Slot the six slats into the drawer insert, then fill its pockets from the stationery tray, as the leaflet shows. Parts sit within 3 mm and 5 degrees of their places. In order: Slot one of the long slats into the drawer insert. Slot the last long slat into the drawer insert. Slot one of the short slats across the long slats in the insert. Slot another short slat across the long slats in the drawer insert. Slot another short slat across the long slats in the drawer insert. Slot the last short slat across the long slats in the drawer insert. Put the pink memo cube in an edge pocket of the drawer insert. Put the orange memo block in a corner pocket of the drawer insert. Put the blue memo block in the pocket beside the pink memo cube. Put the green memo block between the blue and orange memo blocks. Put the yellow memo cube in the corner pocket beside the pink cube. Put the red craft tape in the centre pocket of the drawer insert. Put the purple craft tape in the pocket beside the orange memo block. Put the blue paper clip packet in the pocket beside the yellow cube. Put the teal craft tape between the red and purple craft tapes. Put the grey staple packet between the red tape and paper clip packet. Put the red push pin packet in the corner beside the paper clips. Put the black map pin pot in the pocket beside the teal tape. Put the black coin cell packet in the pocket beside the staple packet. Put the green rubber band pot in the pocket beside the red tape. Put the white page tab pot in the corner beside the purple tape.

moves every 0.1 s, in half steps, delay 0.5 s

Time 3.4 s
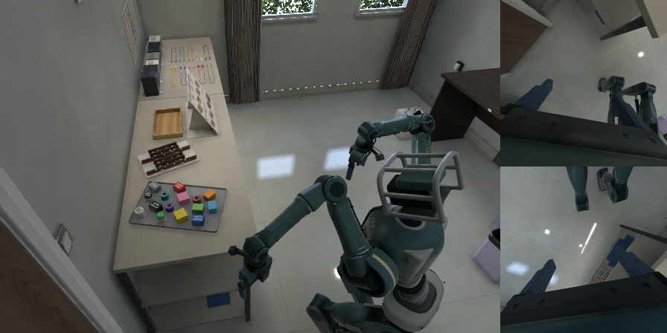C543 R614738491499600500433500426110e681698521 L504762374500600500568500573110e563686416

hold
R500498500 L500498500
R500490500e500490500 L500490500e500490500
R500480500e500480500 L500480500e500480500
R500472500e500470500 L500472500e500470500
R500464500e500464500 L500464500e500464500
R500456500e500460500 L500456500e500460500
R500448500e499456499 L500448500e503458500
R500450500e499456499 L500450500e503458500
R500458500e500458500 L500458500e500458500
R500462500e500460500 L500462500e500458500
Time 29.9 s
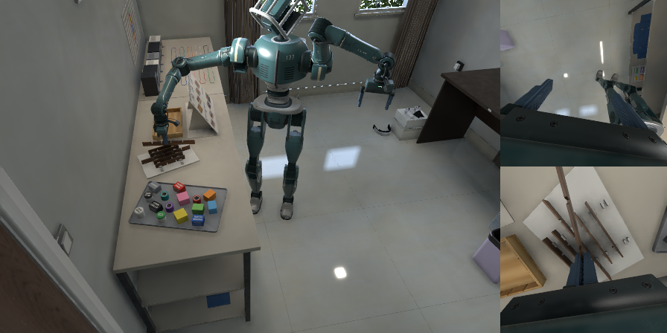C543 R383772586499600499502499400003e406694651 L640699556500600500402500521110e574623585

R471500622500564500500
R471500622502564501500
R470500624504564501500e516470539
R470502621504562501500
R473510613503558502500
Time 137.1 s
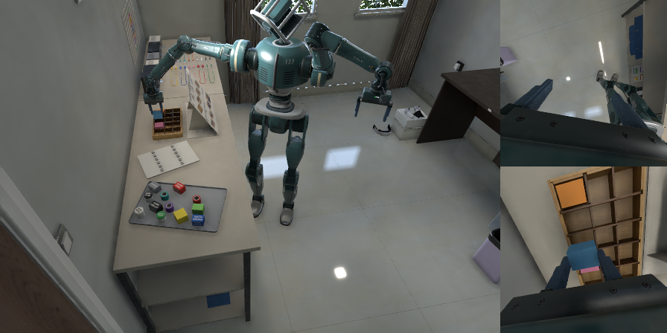C543 R354775661500600500598500518050e411675678 L631699534500600500405500531110e568623570

hold
hold
hold
hold
hold
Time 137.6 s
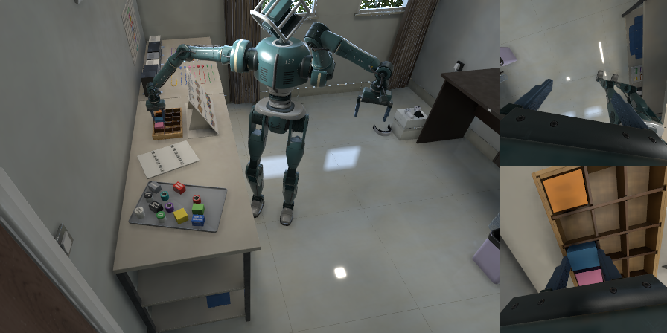C543 R354788662500600499598500517050e410685674 L631699534500600500405500531110e568623570

hold
R500502500
hold
hold
R500500500500500500510
R500500500500500500507
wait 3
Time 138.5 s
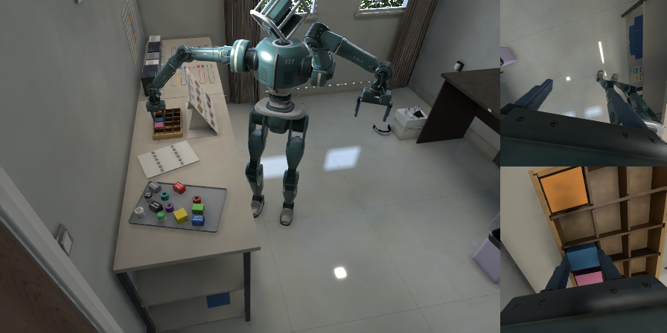C543 R353789662500600499598501517050e410686673 L631699534500600500405500531110e568623570

hold
R500480500
R503458495500496500500
R511444472500480500500
R522442441498462499500
R532462412498442499500
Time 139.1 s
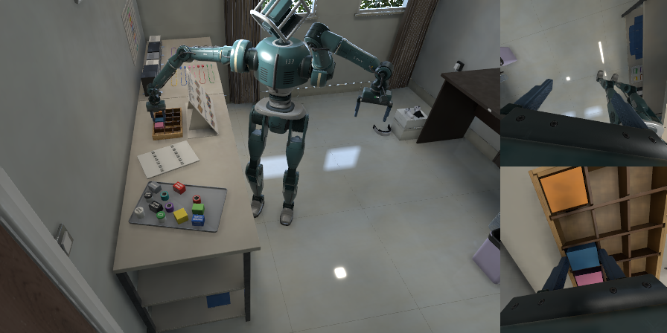C543 R353789663500600499598501517057e410686673 L631699534500600500405500531110e568623570

R539490396501428498503
R543504389501422498500
R545504385498420499503
R545502385498420499500
R545502385498422499500
